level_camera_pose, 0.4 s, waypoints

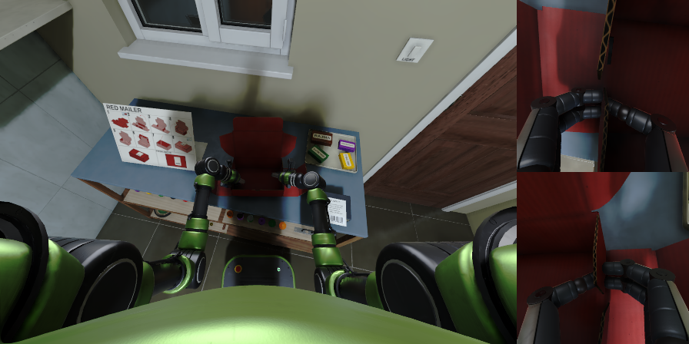R 117 802 461, -13 75 64, 99 10 8, 0, tips 0 -8 128, 12 7 129, -12 7 131. L -124 825 406, 1 99 16, 100 -1 -1, 0, tips 0 8 129, 12 -7 129, -12 -7 129. Base. Camera 833, 0 86 50, 100 0 0
R529700365487575564599510508000t500500500i500500500m500500500 L469706351501599516600499499000t500500500i500500500m500500500 B500500500

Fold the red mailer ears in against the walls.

R529704363485555582599508512000t500512491i500489495m500487491 L469707352501599517600499499000t500489495i500514488m500511493
